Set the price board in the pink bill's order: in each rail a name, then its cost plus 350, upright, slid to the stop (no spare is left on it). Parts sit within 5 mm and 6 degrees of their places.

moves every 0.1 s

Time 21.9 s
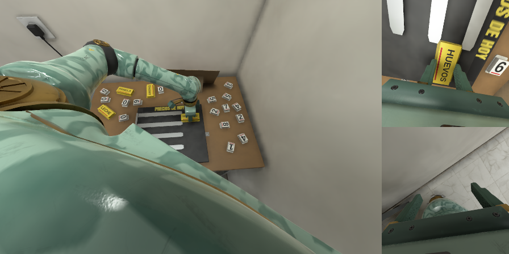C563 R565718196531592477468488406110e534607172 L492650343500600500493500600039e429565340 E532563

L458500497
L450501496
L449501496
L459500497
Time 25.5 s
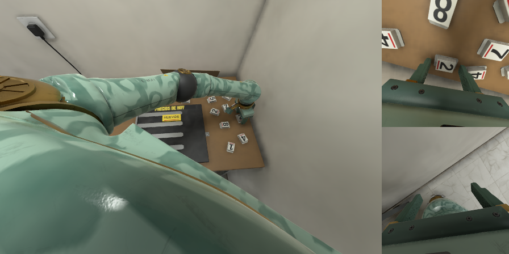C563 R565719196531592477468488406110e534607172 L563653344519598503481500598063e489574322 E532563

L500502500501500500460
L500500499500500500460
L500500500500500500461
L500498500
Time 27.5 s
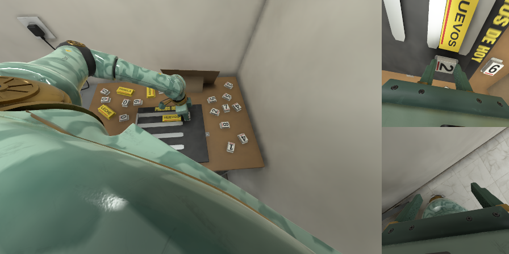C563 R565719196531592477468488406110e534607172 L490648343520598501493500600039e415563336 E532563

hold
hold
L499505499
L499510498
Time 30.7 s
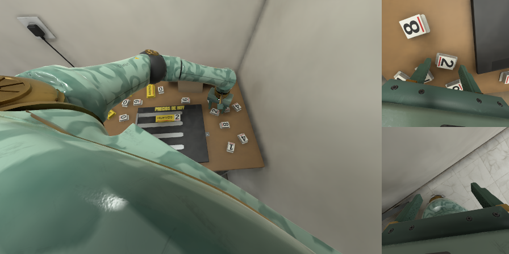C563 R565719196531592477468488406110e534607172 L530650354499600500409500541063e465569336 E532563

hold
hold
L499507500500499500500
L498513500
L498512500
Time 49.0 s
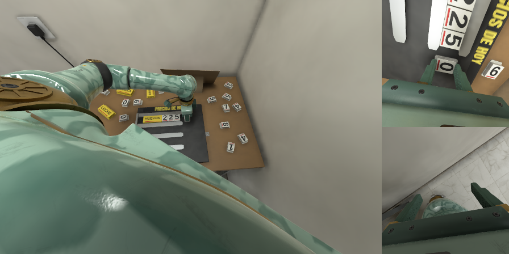C563 R565719196531592477468488406110e534607172 L489650343500600500493500600039e422574333 E532563

L495506499
L491502499
L485500499
L478500499
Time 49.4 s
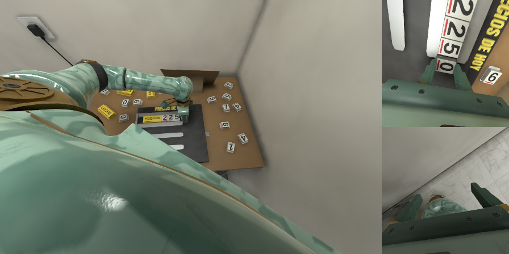C563 R565719196531592477468488406110e534607172 L486650343500600500493500600039e418574332 E532563

L475500498
L478500498
L484500499
L490500499
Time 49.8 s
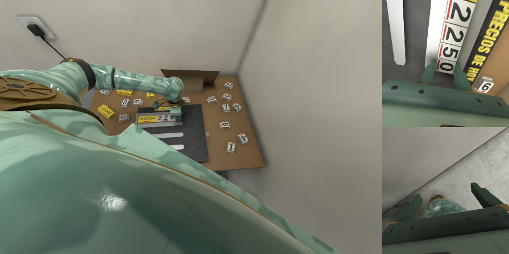C563 R565719196531592477468488406110e534607172 L477650342500600500493500600039e411571330 E532563

L494500500
L497500500
L498500500500500501524
hold
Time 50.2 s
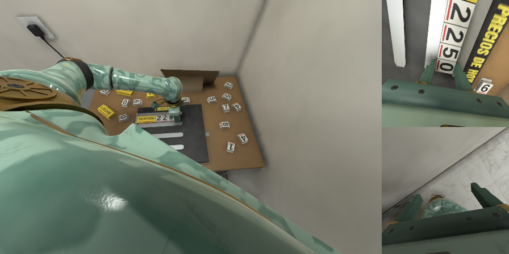C563 R565719196531592477468488406110e534607172 L476650342500600500493500600040e410571330 E532563

hold
hold
L501498500
L501490500
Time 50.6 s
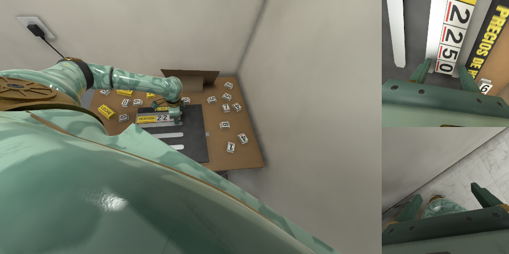C563 R565719196531592477468488406110e534607172 L476650342500600500493500600063e410571330 E532563

L498483500
L485488502500503500500
L468498504500506500500
L451502506500510500500
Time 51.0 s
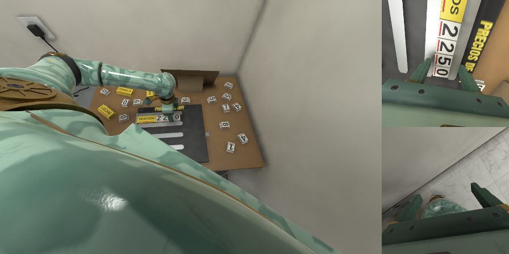C563 R565719196531592477468488406110e534607172 L467646343500600500499500600063e404566329 E532563

L439501508500512500500
L432500509500513500500
L429500509500514500500
L428500509500515500500
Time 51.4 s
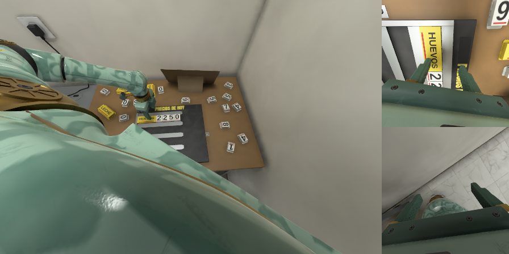C563 R565719196531592477468488406110e534607172 L438646347500600500519500598063e388553320 E532563

L428500509500515500500
L428500509500515500500
L428500509500515500500
L428500509500515500500
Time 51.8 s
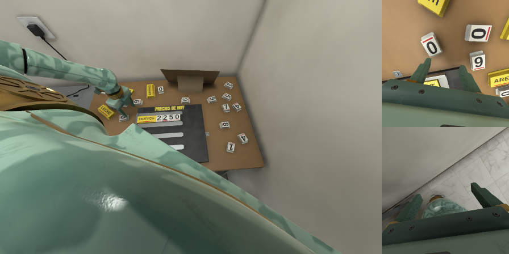C563 R565719196531592477468488406110e534607172 L412646350500600500537500593063e380540312 E532563

L429500509500515501500
L434500508500514501500
L441500507500512500500
L453504505500510500500
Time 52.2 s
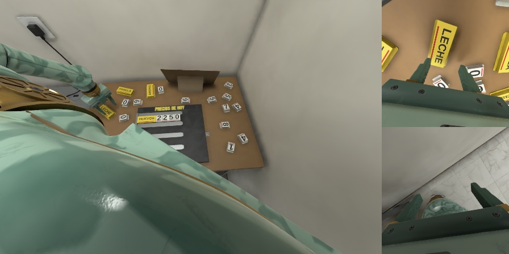C563 R565719196531592477468488406110e534607172 L381647354500600500555500583063e378536310 E532563

L467508504500508501500
L483507502
hold
hold
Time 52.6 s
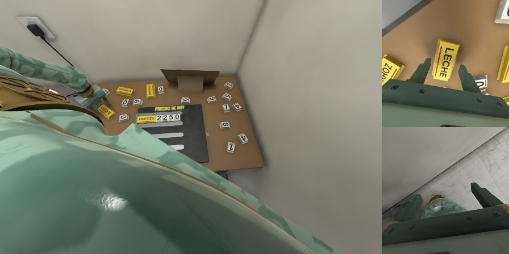C563 R565719196531592477468488406110e534607172 L375649355500600500560500580063e379538310 E532563

hold
hold
hold
L501507499
L501513498
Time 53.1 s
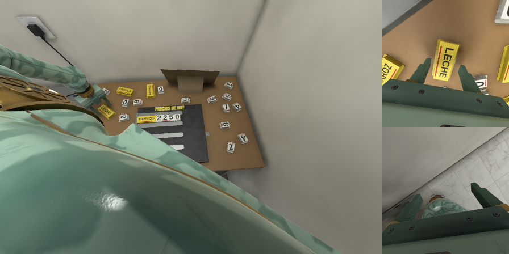C563 R565719196531592477468488406110e534607172 L375650355500600500560500580063e379539311 E532563

L501512498
L500506499500500500460
L500502500500500500460
L500500500500500500460
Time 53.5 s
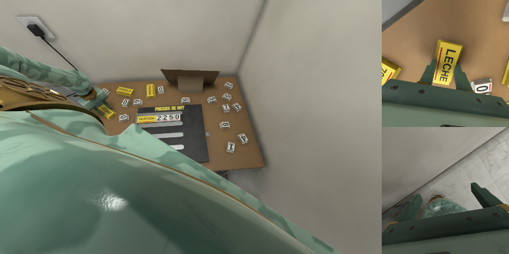C563 R565719196531592477468488406110e534607172 L375653354500600500560500580039e380541312 E532563

L500500500500500500490
L500498500500500500490
L500487500500500500490
L503476499
L515474496500497500500
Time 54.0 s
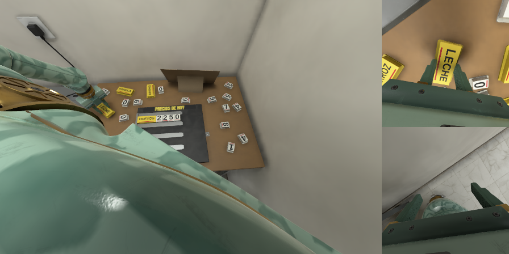C563 R565719196531592477468488406110e534607172 L376648354500600500560500580039e379537310 E532563

L531479493500495499500
L547488490500492499500e497492495
L557496487500491500500
L565499486500490500500
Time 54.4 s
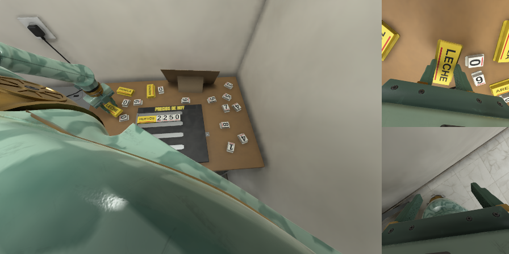C563 R565719196532592477468488406110e534608172 L393643350500600500551500586039e377533308 E532563

L568500485499489499500
L569499485500488499500
L569500485500488499500
L569499485500488500500
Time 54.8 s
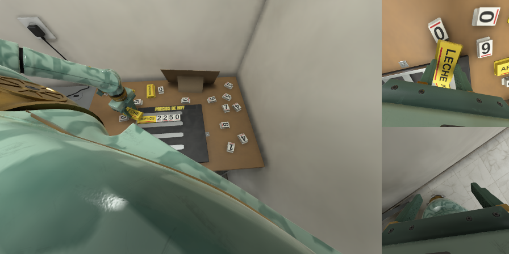C563 R565719196531592477468488406110e534608172 L422643344500600500537500593039e380540312 E532563

L568499485500488500500
L568499485500489500500
L569500485500489499500
L569499484500489499500
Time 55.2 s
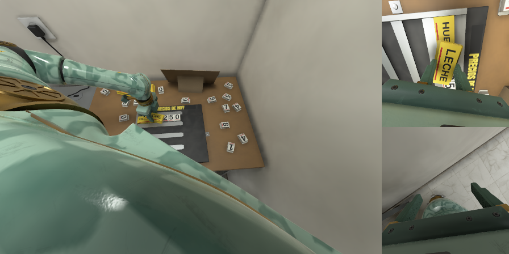C563 R565719196531592477468488406110e534608172 L447643339500600500524500597039e389556321 E532563

L568499484499488500500e544539523
L568499484499488500500e551536523
L568499485500489500500
L563499485500490500500
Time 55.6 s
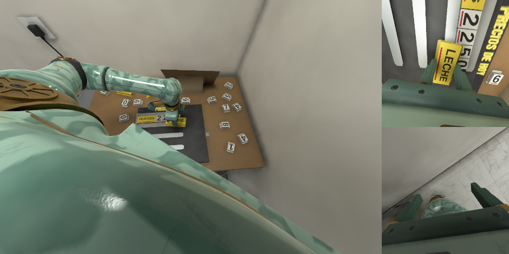C563 R565719196531592477468488406110e534607172 L479643332500600500505500600039e410571330 E532563

L555500487500491500500
L543507490501493499500
L531513492501495499500
L516510495500497499500
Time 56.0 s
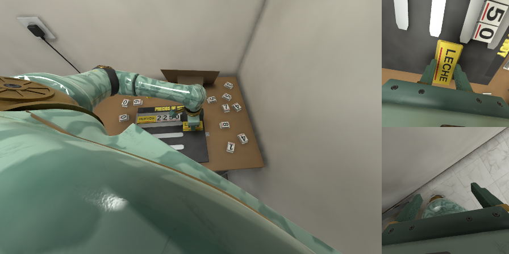C563 R565719196531592477468488406110e534607172 L498646327500600500494500600039e428580332 E532563

L505504498
L500500500
hold
hold
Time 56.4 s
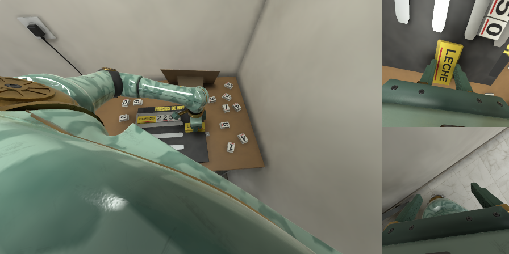C563 R565719196531592477468488406110e534607172 L500647327501600500493500600039e429580332 E532563

hold
hold
L499499500
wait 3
L499506501500500501500
L498512502
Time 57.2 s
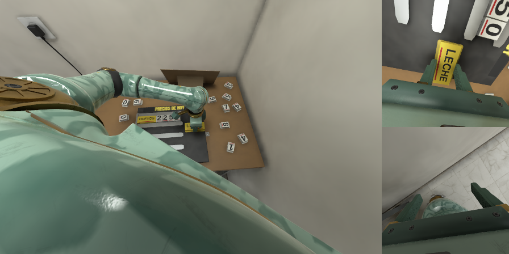C563 R565719196531592477468488406110e534607172 L499648327500600500493500600039e429581332 E532563

L497511501
L495506499
L490502499
L483500499
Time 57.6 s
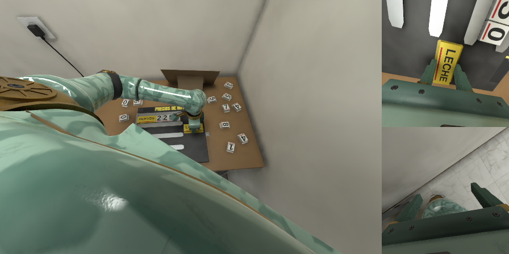C563 R565719196531592477468488406110e534607172 L498651327500600500493500600039e427581330 E532563

L470499498
L459500496
L450500497
L449500497
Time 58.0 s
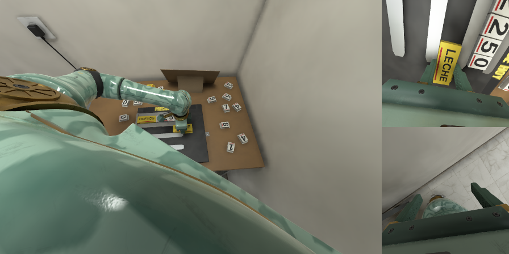C563 R565719196531592477468488406110e534607172 L481651326500600500493500600039e413577328 E532563

L458499497
L471499498500500500524
L486499500
L495499500
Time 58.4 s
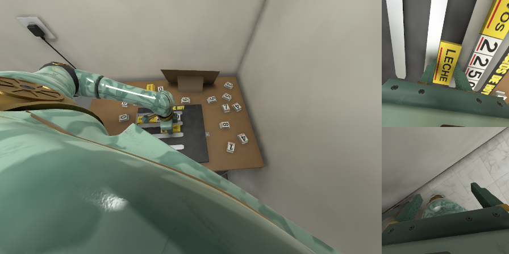C563 R565719196531592477468488406110e534607172 L468651325500600500493500600039e402570325 E532563

hold
hold
hold
L500497500
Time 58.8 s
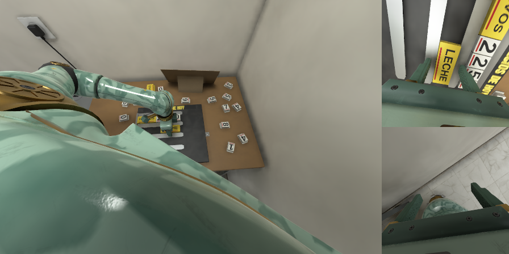C563 R565719196531592477468488406110e534607172 L468651325500600500493500600063e401570325 E532563

L500485500
L500473500
L500479500
L501492500
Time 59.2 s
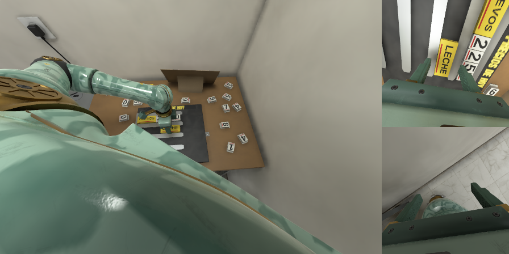C563 R565719196531592477468488406110e534607172 L468643325500600500493500600063e400567325 E532563

L500499500
hold
B501500498
B505499490
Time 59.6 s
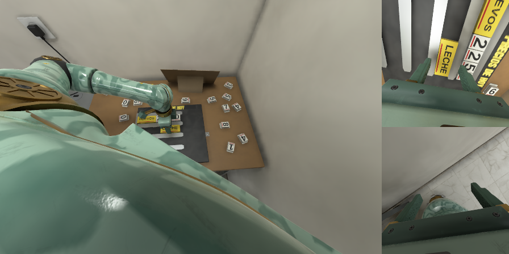C563 R565719196531592477468488406110e534607172 L468643325500600500493500600063e400566326 E532563

B513498476
B521496461
B526494449
B529494444
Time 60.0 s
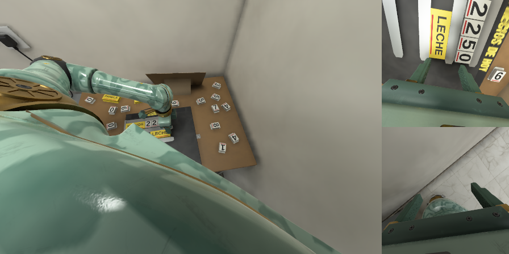C563 R565719196532592477468488406110e534607172 L468643325500600500493500600063e400566325 E532563

B529494445
B524495453
B517497467
B509499484
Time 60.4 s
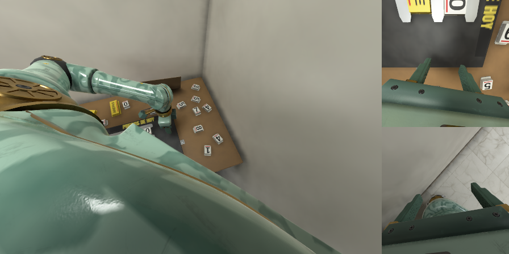C563 R564719196531592477468488406110e533607171 L468643325500600500493500600063e399566325 E532563

hold
hold
hold
hold
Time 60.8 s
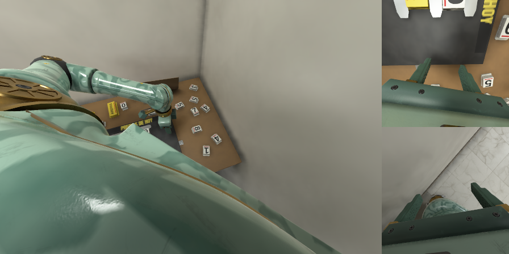C563 R565719196531592477468488406110e534607172 L468643325500600500493500600063e400567326 E532563

hold
hold
L510506498500511501500
L521511497500524502500
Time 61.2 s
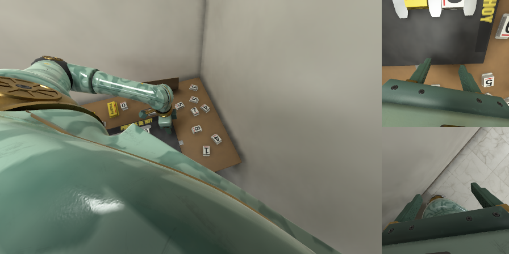C563 R565719196532592477468488406110e534607172 L470644325499600500499500600063e402568326 E532563

L532508500501535503500
L537502505501541503500
L542498514502546502500
L544497524502549502500
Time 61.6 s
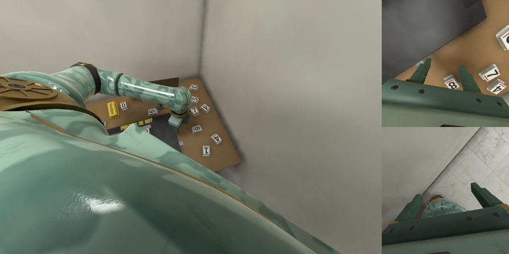C563 R565719196531592477468488406110e534607172 L484646328496600502554500584063e417575331 E532563

L544498534502550501500
L542498543502550501500
L538498553503547500500
L532499560503544500500
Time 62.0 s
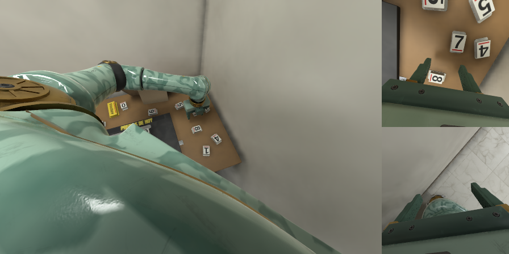C563 R565719196531592477468488406110e534607172 L502645345497600507596501528063e434576335 E532563

L523499565504539499500
L515500568504534499500
L504501570505527499500
L495501570505520498500
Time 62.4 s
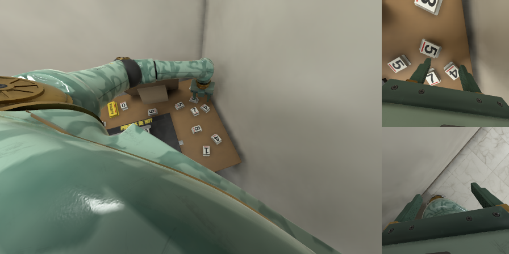C563 R565719196531592477468488406110e534607172 L509646373502599511598501478063e445575337 E532563

L486501564506513498500
L481502556506508498500
L481507542505504498500
L484510530504501498500
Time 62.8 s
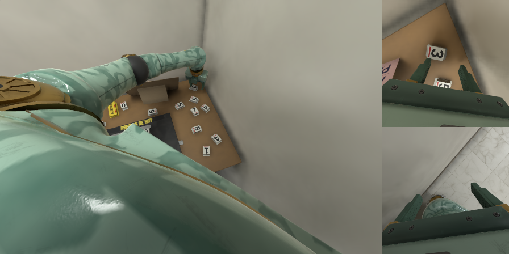C563 R565719196531592477468488406110e534607172 L503647396506599516593500464063e451573338 E532563

L490507516503499499500
hold
L498500502
hold
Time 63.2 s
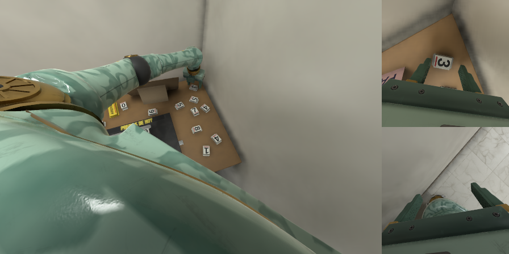C563 R565719196531592477468488406110e534607172 L500649400507598518593500464063e452573337 E532563

hold
L497507501
L494513502500499500500
L495512501
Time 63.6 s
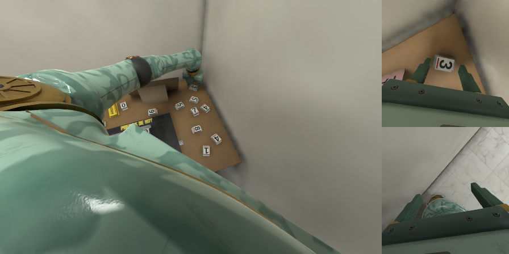C563 R565719196531592477468488406110e534607172 L499652400507598518594500465063e453574337 E532563

L499507500500499500460
L500503500500500500460
L500500500500500500460
L500499500501500500490
